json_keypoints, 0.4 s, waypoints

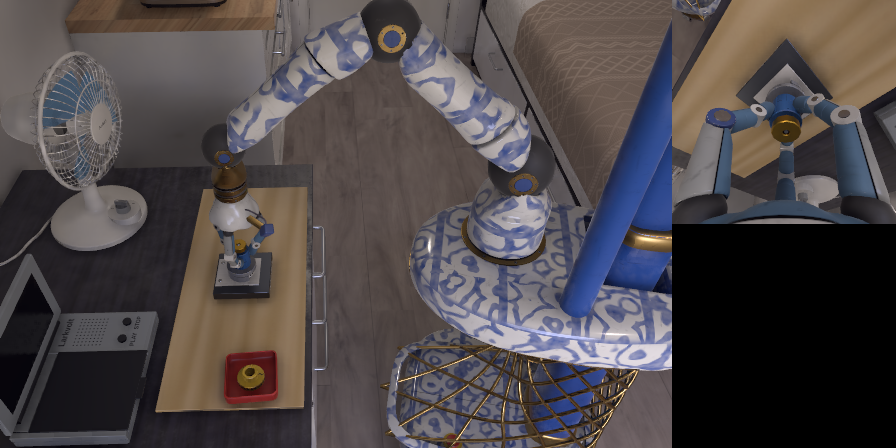R 556 112 85, 0 1 -100, 87 49 1, 28, tips 0 -20 145, 23 7 145, -16 14 145. Base. Camera 211 856 911, 15 -71 -69, -98 -20 -1
{"arm": {"points": [555.6, 111.1, 205.4, 535.4, 100.4, 85.3, 576.9, 123.8, 85.6], "thumb": [0.0, -20.0, 145.0], "index": [22.8, 6.8, 145.3], "middle": [-16.3, 14.2, 144.8]}, "base": [0.0, 0.0, 0.000]}

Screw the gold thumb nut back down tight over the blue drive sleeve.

{"arm": {"points": [555.1, 112.8, 203.3, 545.2, 101.9, 83.1, 567.4, 125.8, 83.6], "thumb": [-1.0, -2.8, 136.8], "index": [-10.2, 2.7, 129.3], "middle": [5.8, -5.7, 128.8]}}
